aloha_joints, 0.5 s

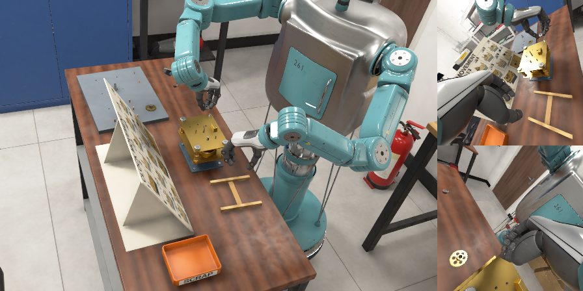R joints 96 23 -99 72 123 -108 -130, 434 -156 990, -6 1 -100, -100 -3 6, 10, tips 15 33 124, 24 59 125, 6 59 125. L joints 65 25 -38 84 71 -87 -26, 559 123 1031, -1 0 -100, -42 91 0, 33, tips 16 -23 124, 21 -71 126, 4 -71 126. Torso joints 329. Base. Camera 1267 646 1892, -55 -48 -68, -73 67 12
[1.143, 0.434, -0.659, 1.458, 1.234, -1.513, -0.447, 0.35, 0.016, -0.023, 0.124, 0.021, -0.071, 0.126, 0.004, -0.071, 0.126, 1.672, 0.394, -1.731, 1.257, 2.150, -1.880, -2.276, 0.11, 0.015, 0.033, 0.124, 0.024, 0.059, 0.125, 0.006, 0.059, 0.125, 0.329, 0.000, 0.000, 0.000]

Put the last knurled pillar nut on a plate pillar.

[1.143, 0.434, -0.658, 1.459, 1.235, -1.513, -0.447, 0.35, 0.015, -0.022, 0.125, 0.021, -0.071, 0.126, 0.004, -0.071, 0.126, 1.700, 0.324, -1.795, 1.233, 2.171, -1.857, -2.332, 0.00, 0.016, 0.043, 0.122, 0.023, 0.055, 0.124, 0.006, 0.054, 0.124, 0.329, 0.000, 0.000, 0.000]
